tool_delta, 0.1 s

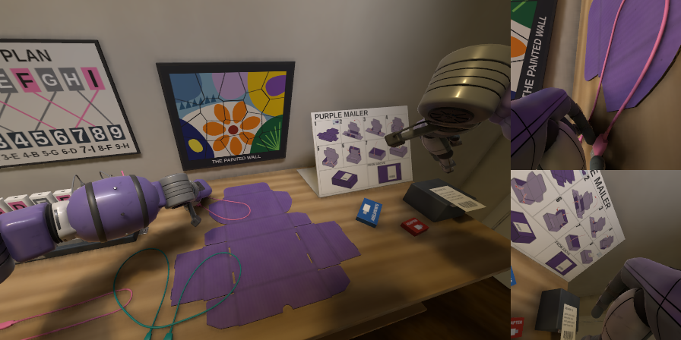R 387 189 329, 60 79 -8, 27 -11 96, 14, tips 15 27 125, 15 67 126, 6 44 74, -10 40 66. L -211 440 472, -48 82 31, -55 -1 -84, 8, tips 17 -31 107, 18 -62 108, 7 -45 63, -10 -43 56. Base. Head 0 33. Camera 441, 0 54 84, 100 0 0

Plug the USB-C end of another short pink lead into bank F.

R500500500500500500501t500501500i501500500m500500500r500500500 L500500501500500500508t500505501i499495500m500501506r500502506 B500500500
